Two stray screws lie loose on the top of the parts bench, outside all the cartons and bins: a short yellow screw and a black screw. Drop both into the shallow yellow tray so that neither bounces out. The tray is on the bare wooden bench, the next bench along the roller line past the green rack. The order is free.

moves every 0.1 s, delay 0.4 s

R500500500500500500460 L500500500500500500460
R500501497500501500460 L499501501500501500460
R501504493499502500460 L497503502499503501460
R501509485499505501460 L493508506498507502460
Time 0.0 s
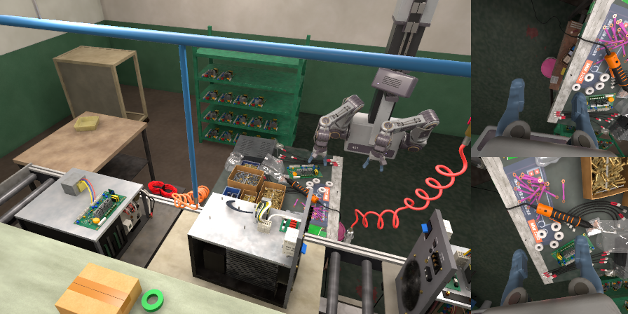C536 R626763591500600500405500531072e672689629 L699761577500600500405500531072e756692593

R502516475498508502500 L489513510497512504500
R503522464497512503500 L485518514496516505500
R504528455496515504500 L482521516495520507500
R504531449495517504500 L480523518495522507500
R505533446494518504500 L479524518494523508500
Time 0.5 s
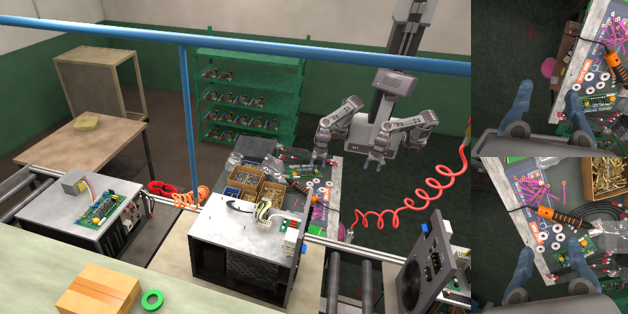C536 R626765588500600499406500534045e671689628 L697762578499600499406499535045e756692593

R505533444494518504500 L479524519494523508500
R505534444494518504500 L479525519494523508500
R505534444494518504500 L479524519494523508500
R505535444494518504500 L479525519494523508500
R504536446494519505500 L479525519494523508500
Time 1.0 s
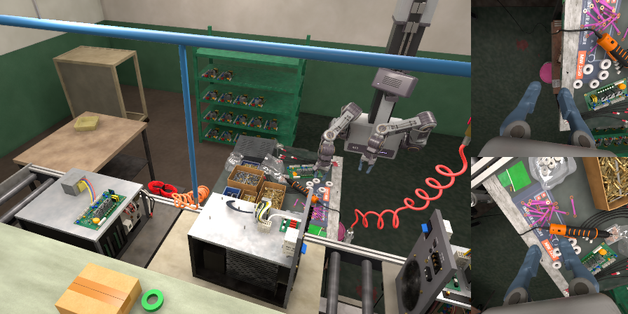C536 R627776570494600495415497552026e668695618 L690771584489599493419495559026e753694592

R504539448494519505500 L480526518494523508500
R504544453494518504500 L482527517494523507500
R504549458494516504500 L483528516495523508500
R503553464495515503500 L482535516495523507500
R502557471495513503500 L481546517495522507500
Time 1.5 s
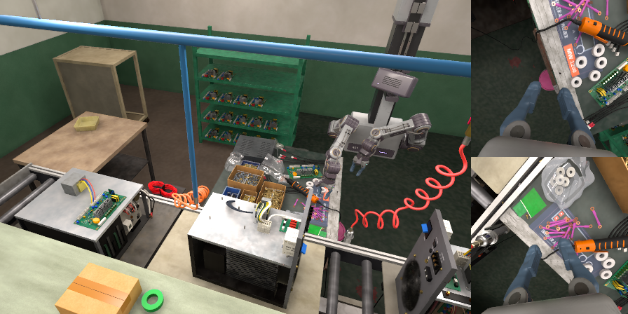C536 R629791547486599491432497574026e662711604 L681782592476596490445494583026e746697592

R502557478496511503500 L481554517495520507500e467534491
R501554484496509503500 L483557516495519507500e469544484
R501545488497507502500 L488550513496516506500e476544481
R501533492498506502500 L492538509496512504500e483537484
R500521495 L496525505
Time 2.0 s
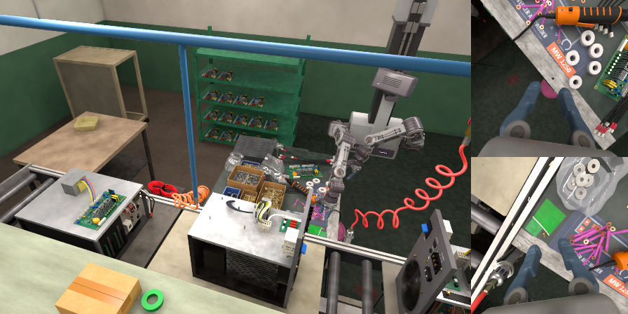C536 R630808534481598489447499585026e659727597 L675794598465593492470496595026e739702591

hold
L499506501
L499502500500501501500
hold
hold
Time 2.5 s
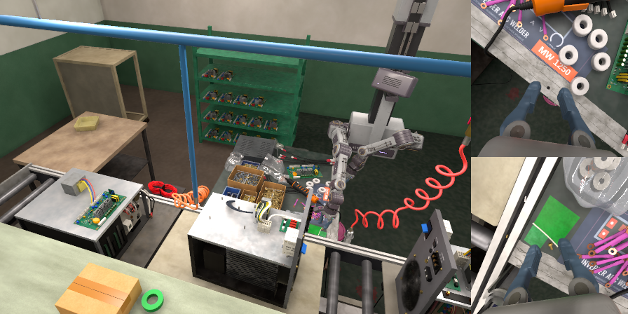C536 R630823530477597489455499589026e658745594 L670811602459591495487500599026e729717586

L501501500500500500500
R500502499 L501506501e499508495
R500505499 L502513502e498517491
R500509499 L502522503e496527488
R500512499499500500500 L503529504e495533487
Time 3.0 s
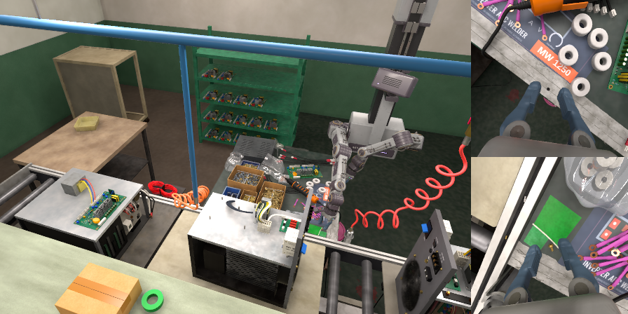C536 R630824530477597489455500589026e658746594 L670811602458590495488500599026e729718585

R500514500 L503532505e495537487
R500514500 L504533504e496538488
R500512500 L503530503e498537489
R500509500 L502526501e500535490
R500506500 L501519501e502527492
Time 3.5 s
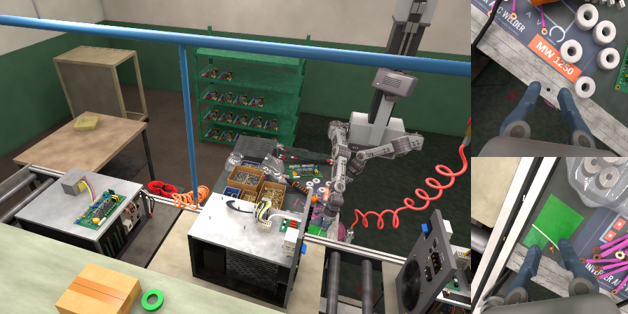C536 R630827530477597488455500589026e658748594 L671818603458591495488500599026e728724582

R500505500 L500513500e502521494
Le502513496
hold
hold
R500501500500500499490 L500500500500500500474
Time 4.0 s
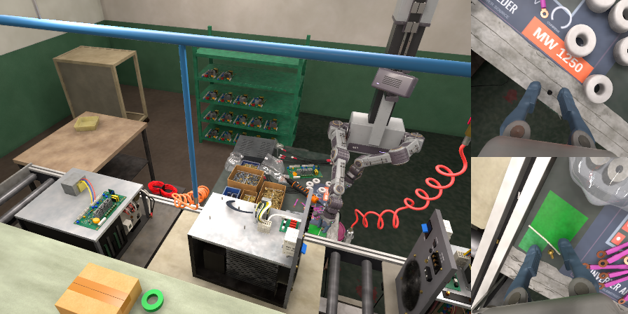C536 R630830530477596488455500589026e657752594 L672829604458591495488500599026e728738578

R500501500500500499490
R500501500500500500490
hold
R501501498499499500485
hold
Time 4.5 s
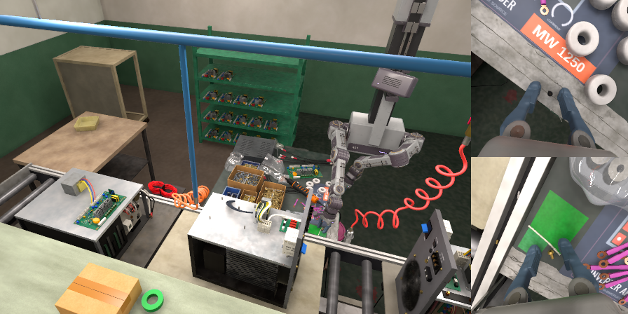C536 R630831530477597488455500589026e657753594 L672830604458591495488500599025e728741577

hold
R500501499500500500500
hold
hold
hold
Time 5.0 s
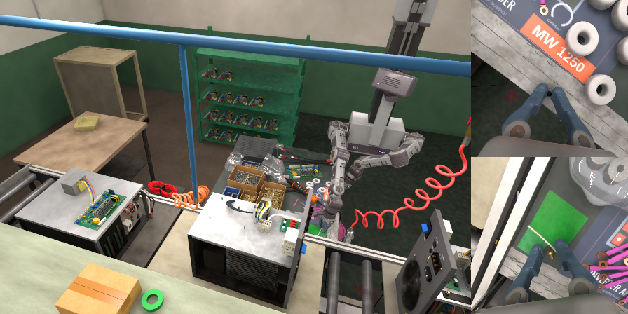C536 R630831530477597488455500589017e657753594 L671830604458591495488500599006e728741577

R500500500500500500497
hold
hold
hold
hold
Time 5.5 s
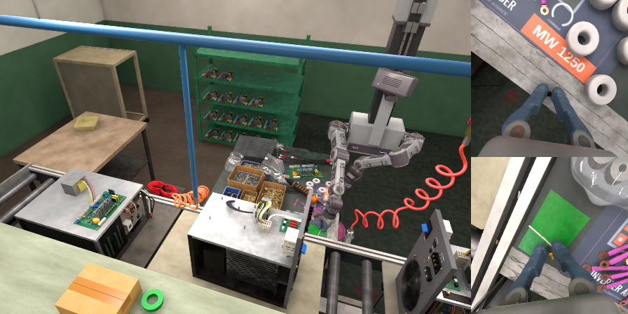C536 R630831529477597488455500589007e657754594 L672830604458591495488500599005e728741577

R500498500 L500495500
R500495500 L501488500500499499500e504496497
R500490500 L501481500501495498500e505496496
R501486500500499499500 L501475500503490497500e504495497
R501480500501497499500 L500468500504484496500
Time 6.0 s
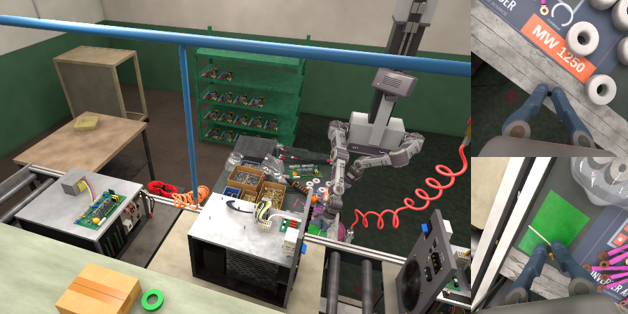C536 R630831530477597488455500589007e657754594 L672830604458591495488500599005e728741577

R500475501502494498500 L500462499505480494500
R500469501503492498500 L501459498505477493500
R500463501503490497500 L503459497506476493500
R501459502504489496500 L506462495506476493500
R502457504504488496500 L510465490506476493500
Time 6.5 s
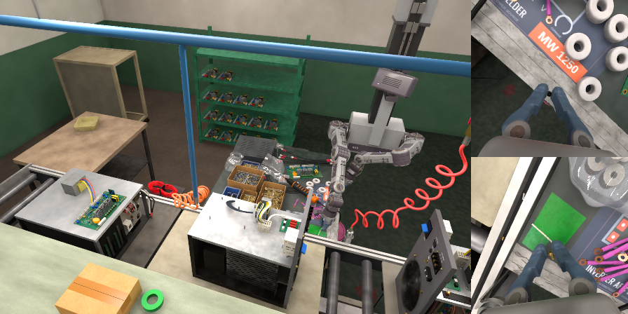C536 R630826530478597488453500588007e657749594 L672821604461592493477498597005e730739576

R503458508504487496500 L520467479506476493500
R504460512504486496500 L531469468506476493500e528475487
R506465517505486495500 L541474457506476493500e540475481
R508470520505486495500 L548480451506477493500e547473481
R509474524505486495500 L551484448506478493500
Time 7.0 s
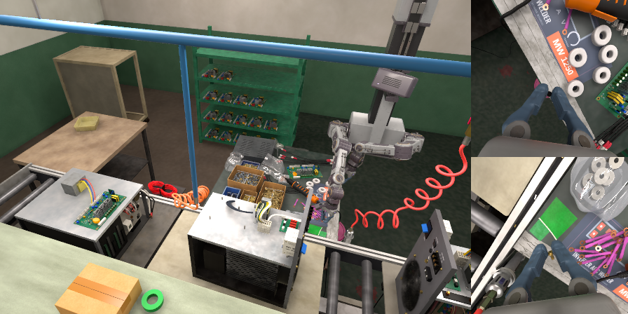C536 R631812530483598489441499581007e656738595 L674806602473596490448494585005e730731578

R510477528505486495500 L552486447506478493500
R511479531505486495500 L553486446506478493500
R511481532505486496500 L553487446506479493500e550488490
R510482532505486496500e512476513 L553487445505479493500e547486496
R510484530505487496500e512479512 L552487446505479493500
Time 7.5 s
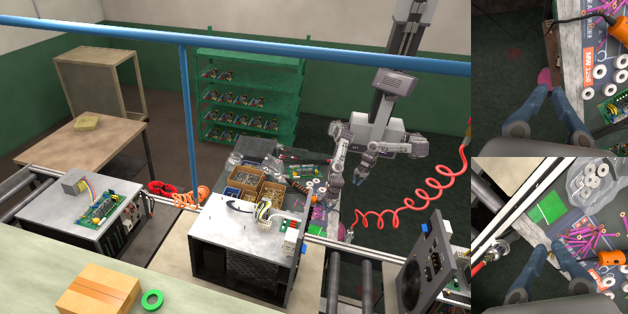C536 R633799537491599492427499568007e657723598 L690797585484598491424493564005e745721571

R509486527504489496500e510483510 L550487448505479494500e537487502
R507488522504491497500 L547488453505481494500e529488504
R505492516503494498500 L538491462504485495500e521490504
R504495511502496498500 L527493472503489496500
L516496483501493498500
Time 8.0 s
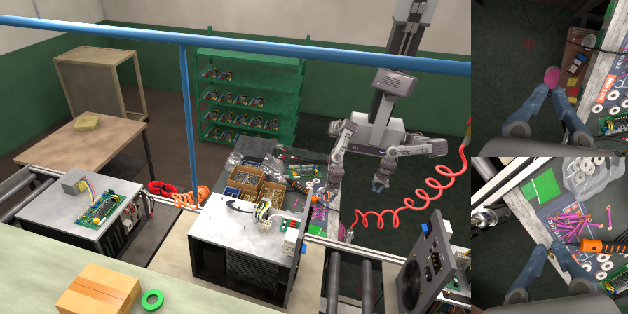C536 R637791549497600497416499554007e662712603 L710792564494600496408496540005e764717567

hold
R500499502501499500500
hold
hold
hold
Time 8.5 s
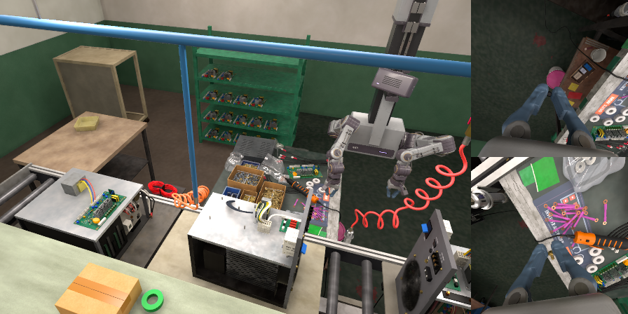C536 R639789554500600499412501547007e664708606 L722788552500600500403500523005e772713568

hold
B501497499
B502491497
B504484495
B505478493
B507472490
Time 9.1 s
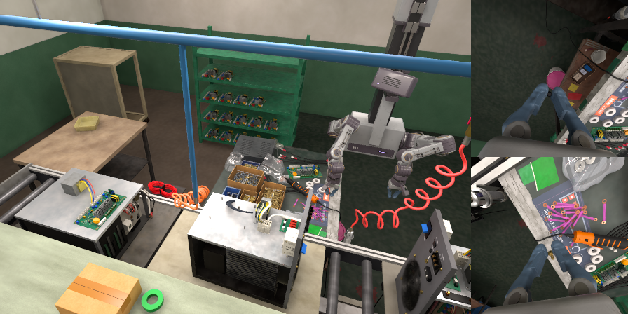C536 R639788555500600500412500547007e664708606 L723788551500600500403500522005e773713568

B508466488
B510461487
R498500500 B511455485
B512450483
B513446482
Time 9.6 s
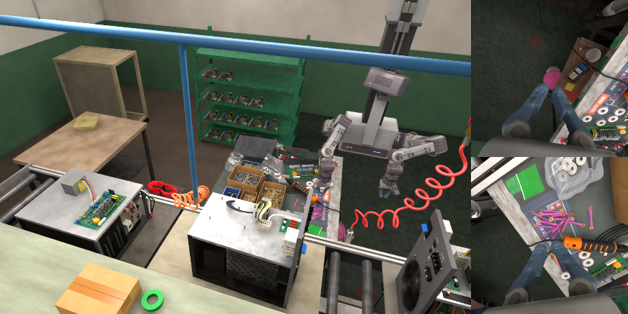C536 R626788558500600500413500549007e654708608 L709788552500600500403500525005e762713568

B513442481
B514438479
B515435478
B516432477
B516430476
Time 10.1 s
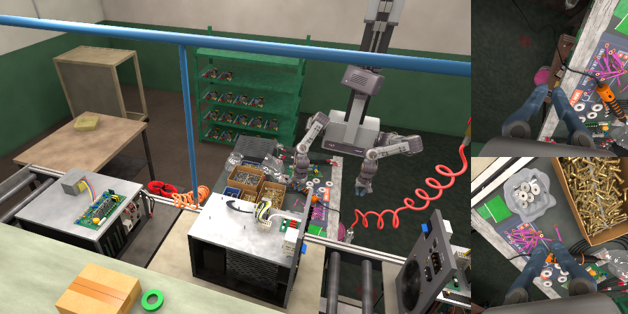C536 R594788566500600500416500554007e626708614 L677788556500600500405500531005e732713568

B516429476
B517428476
B517427475
B517427475
B516428476
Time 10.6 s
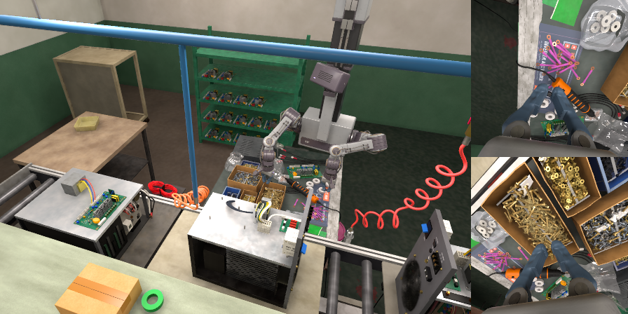C536 R550788582500600500421500561007e588708627 L632788564500600500408500539005e689713571

B516430477
B516432477
B515435478
B514437479
B514441480
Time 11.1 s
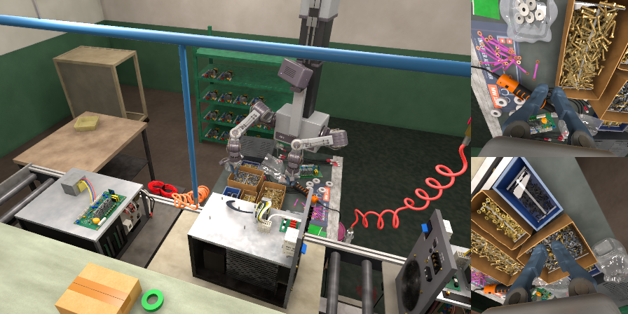C536 R505788602500600500427500568007e547708643 L585788577500600500412500547005e642713579

B513445481
B512449483
B511454484
B510459486
B508465488
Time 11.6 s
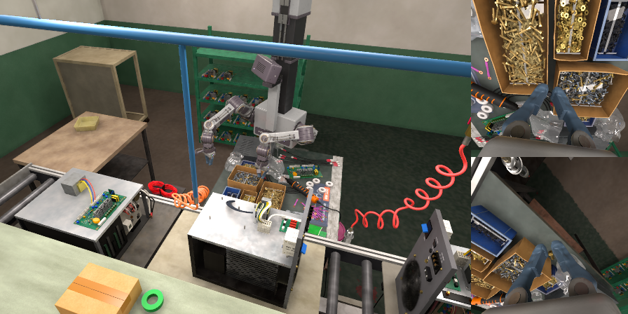C536 R468788623500600500432500574007e511708662 L545788592500600500416500554005e602713590

B507471490
B506477492
B504483495
B503490497
hold
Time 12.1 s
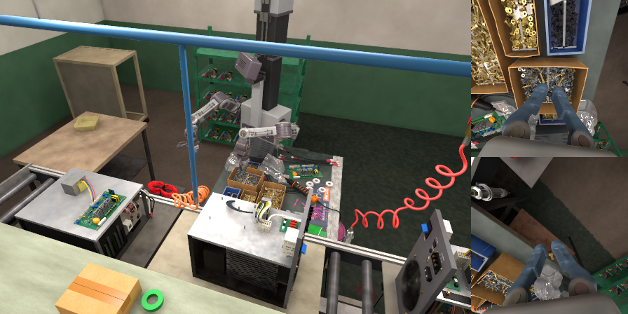C536 R444788639500600500436500577007e488708676 L519788604500600500419500558005e574713599

B502497498
R501500499 B505493497
B510487495
B514482492
B518477490
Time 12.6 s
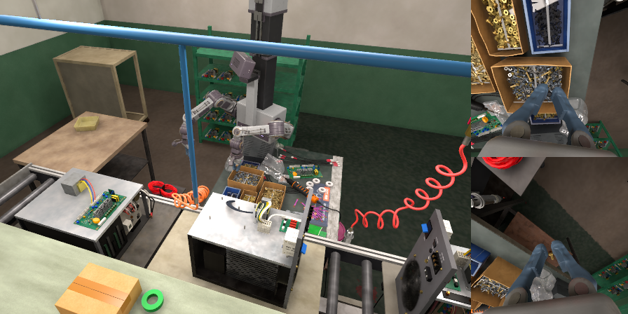C536 R437788644500600500437500578007e480708681 L512788607500600500420500559005e565713602

B522472488
B525468486
B528464484
B531460482
B534456481
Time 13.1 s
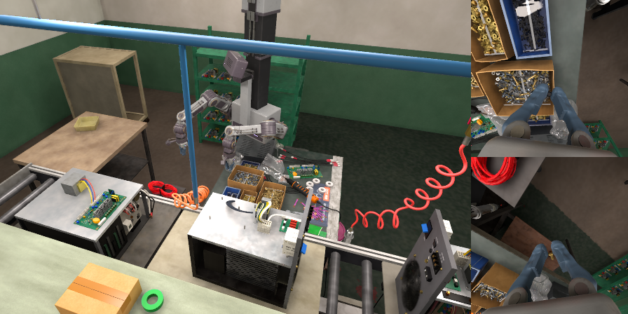C536 R425789647500600500440500580007e471708683 L499788609500600500421500561005e554713603

B537452479
B539449478
B541447477
B543445476
B544443475
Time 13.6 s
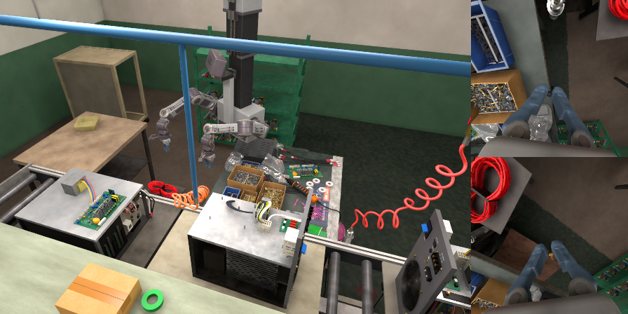C536 R395789658500600500445500583007e445708690 L467788615500600500425500566005e523713605

B544442475
B545441475
B545441474
B545441474
B544442474
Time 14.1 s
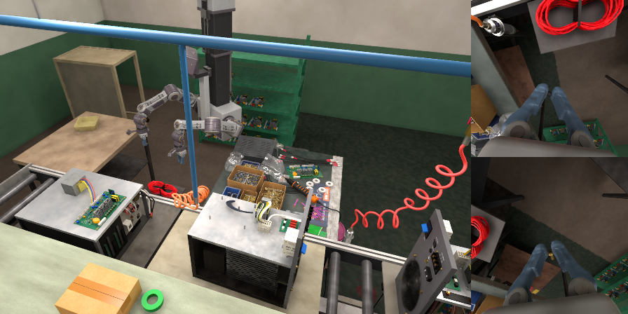C536 R355788675500600500452500588007e409708703 L423788626500600500431500573005e479713611

B544443475
B543444476
B541446477
B539449478
B537453479
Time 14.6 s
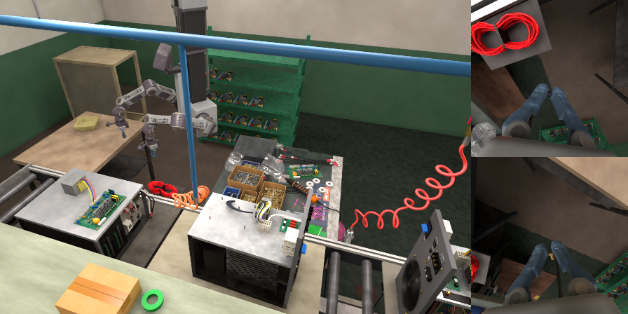C536 R311788700500600500462500592007e363708724 L373788644500600500439500580005e422713625

B534456481
B531459482
B529463484
B526468486
B522472488
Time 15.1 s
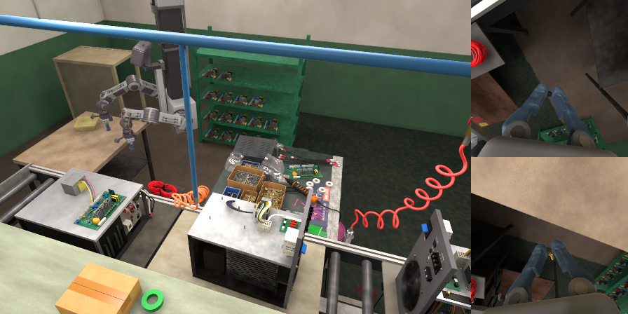C536 R281788721500600500469500595007e338708739 L339788660500600500445500584005e390713636

B518477490
B514482492
B510487494
B506492496
hold
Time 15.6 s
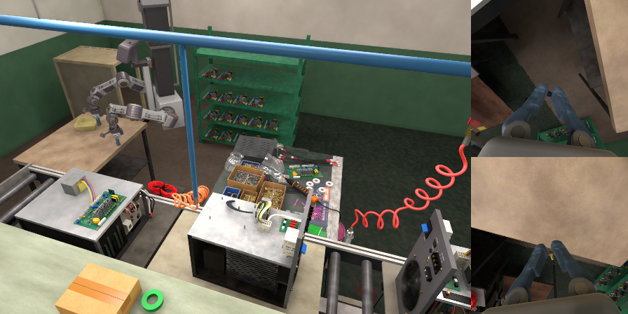C536 R260788737500600500474500597007e316708753 L314788674500600500450500587005e363713647

hold
hold
hold
hold
R496501505500501501500
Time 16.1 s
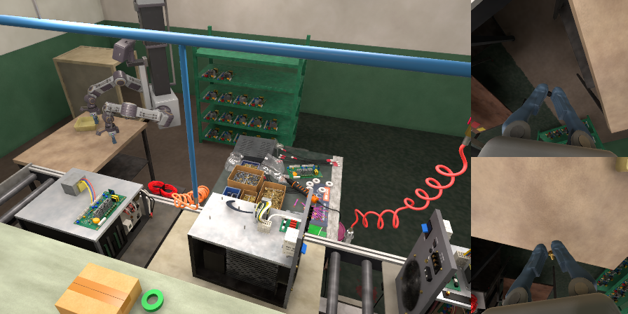C536 R255788742500600500475500597007e310708758 L308788678500600500451500587005e354713652

R492503512500501502500
R483505525500503504500
R475508537499504506500
R468510548499506508500
R463512555499507509500
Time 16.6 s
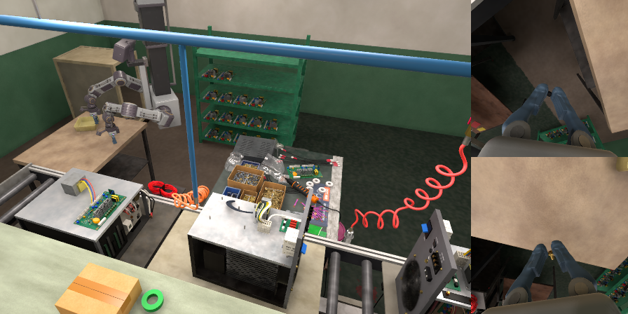C536 R255789742500600500476500597007e310708758 L308788677500600500451500587005e354713651

R461512559500508510500
R459512561500508510500
R459512562500508510500
R459513562500508511500
R459513562499508511500
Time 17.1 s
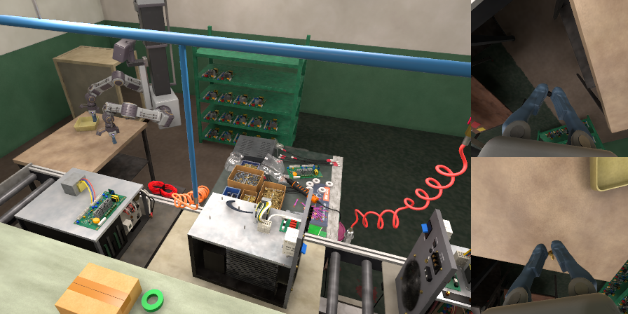C536 R244792758491600499482499598007e305710763 L308788678500600500451500587005e354713651

R459513563500508511500
R459514562499507511500
R459517561500508511500
R461527553499508511500
R464539544500507510500
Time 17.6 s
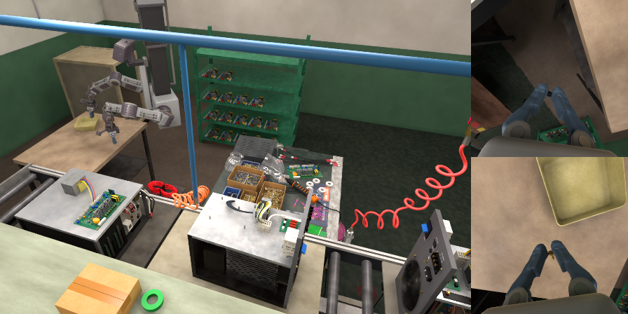C536 R228797782478598500493499600007e296715774 L308788678500600500451500587005e354713651

R470551529499506509500
R476557517500505508500
R484552508500504507500
R490544503500503505500
R494533501
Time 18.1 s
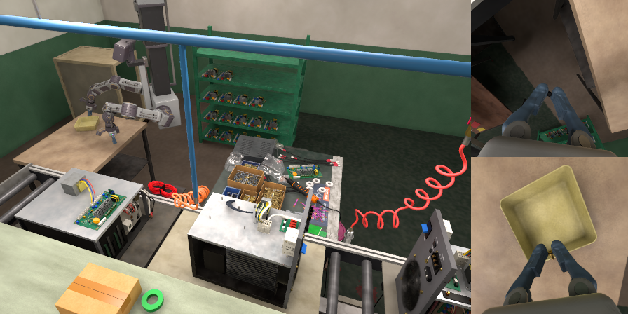C536 R213807803466594502503499600007e288729789 L308788678500600500451500587005e354713651

R497525500
R498516500
hold
hold
hold
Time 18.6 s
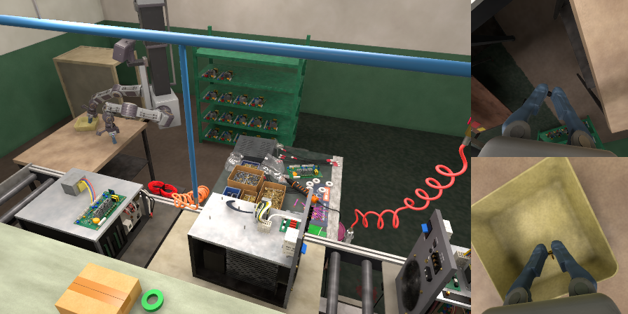C536 R207825806460592504508499600007e286749795 L308788678500600500451500587005e354713651

hold
R500500499500500500513
hold
hold
R500500500
hold
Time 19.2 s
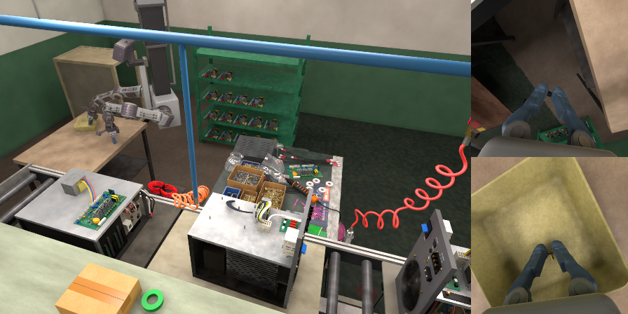C536 R207828806459591503508500600007e286753796 L308788678500600500451500587005e354713651

hold
R500499500
R501495500
R502488500499500499500
R504475499499500497500
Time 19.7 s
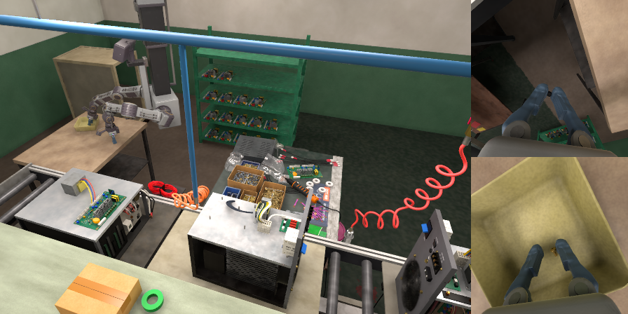C536 R207828806460591503508500600020e286753796 L308788678500600500451500587005e354713651

R507462499499500496500
R512450498499500493500
R519443498499500491523
R529442497499500488500
R537445497499500486500
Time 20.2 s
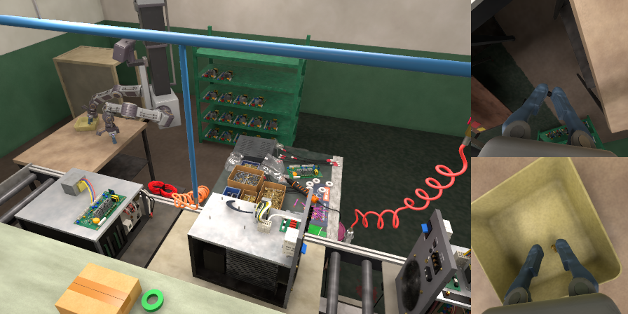C536 R208823806461592503508500600020e286750795 L308788678500600500451500587005e354713651

R542451497499500485500e516451489
R542458497499500486500
R535467498499500488500
R526477499500501491500
R515487499500501494500
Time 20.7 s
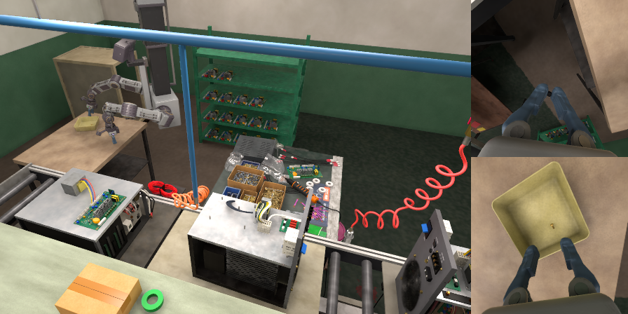C536 R217802805473596501508501600038e288729792 L308788678500600500451500587005e354713651

R508494499
R503498500500500498500
R501499500
hold
hold
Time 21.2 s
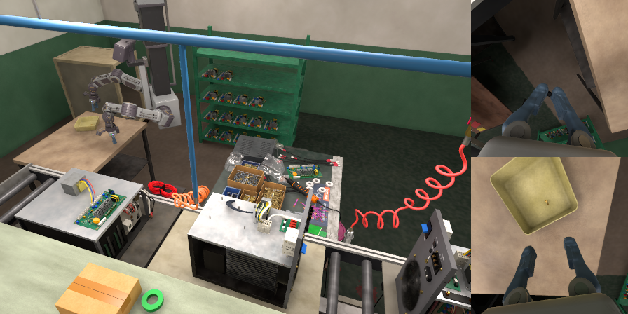C536 R228792804485599501508500600043e293716789 L308788678500600500451500587005e354713651

hold
B500500496
B500500489
B500500481
B500500473
B500500465
B500500458
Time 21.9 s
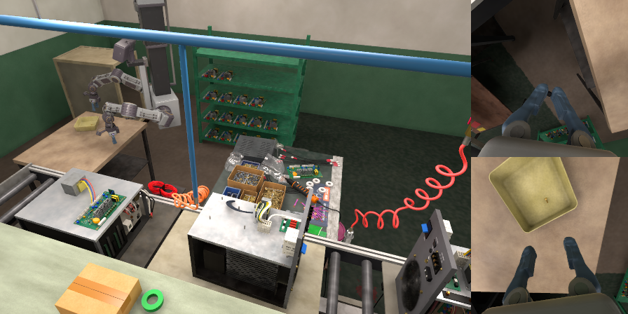C536 R229791804486599501508500600043e293716790 L308788678500600500452500588005e354713652

B500500451
B500500445
B500500439
B500500433
B500500428
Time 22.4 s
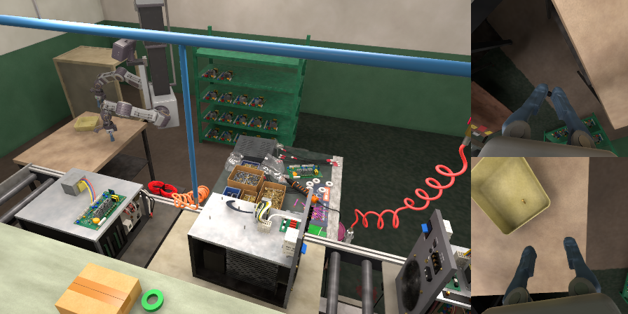C536 R236791821486599502519500598043e299716799 L301788686500600500461500592005e344713655

B500500424
B500500421
B500500419
B500500417
B500500415
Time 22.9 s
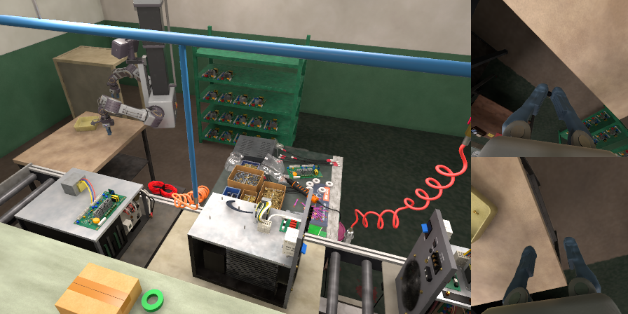C536 R258791852487599506541500591043e314716817 L290788707500600500484500599005e325713667

B500500415
B500500415
B500500416
B500500418
B500500421
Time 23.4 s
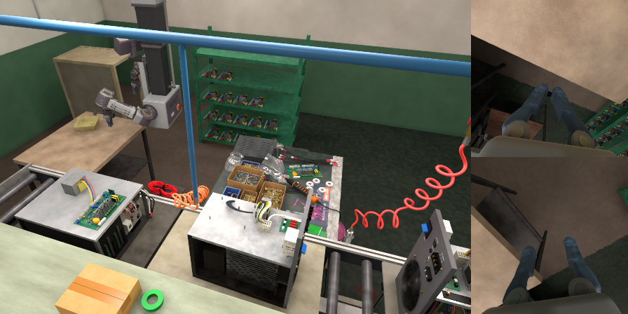C536 R301791888489599509569500572043e345716837 L283788739500600500517500598005e301713693

B500500425
B500500429
B500500433
B500500438
B500500444
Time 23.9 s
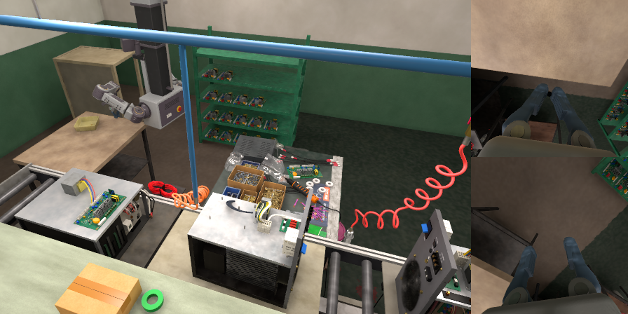C536 R343791905492599512586500551043e369716843 L286788767500600500544500590005e291713714

B500500451
B500500458
B500500465
B500500473
B500500481
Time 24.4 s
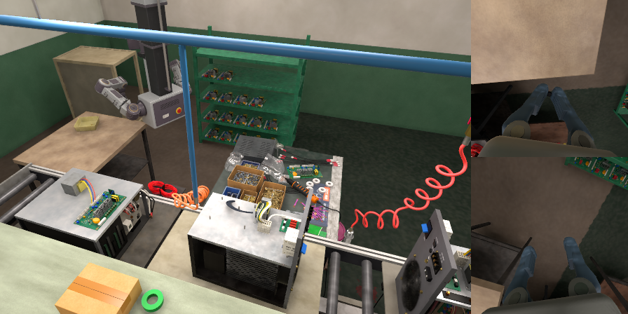C536 R383791909496599513596500528043e393716844 L294788789500600500564500577005e286713737

B500500488
hold
hold
hold
hold
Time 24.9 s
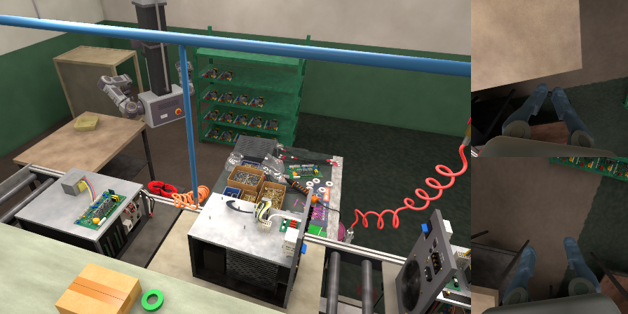C536 R403791908497599514599500517043e405716842 L300788800500600500573500569005e286713749

hold
L494501499500501501500
L485502499501502502500
L469504498502504504500
L454505497502505506500
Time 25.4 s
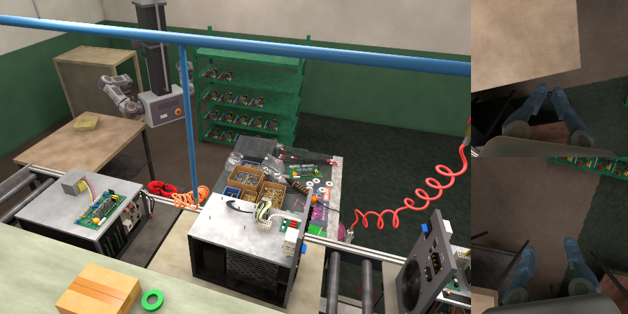C536 R404791908498599514599500516043e406716841 L301788800500600500573500568005e286713749

L440507495503507508500
L431508494503508509500
L426508493503509510500
L424508493504509511500
L424509493504509511500
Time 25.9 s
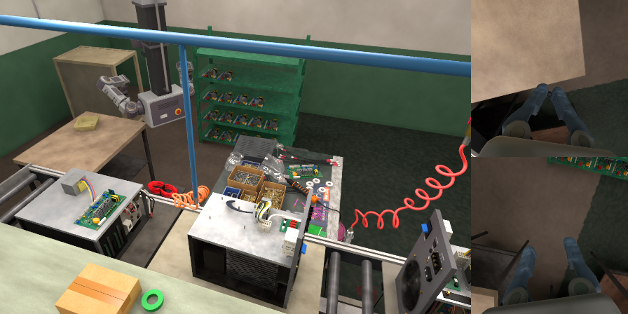C536 R405791908497599514599500516043e406716841 L289790800495600502577502564005e284714746

L424509493504509511500
L424509494504509511500
L423508494504509511500e489516495
L423508494504509511500e489519497
L423509493504509511500
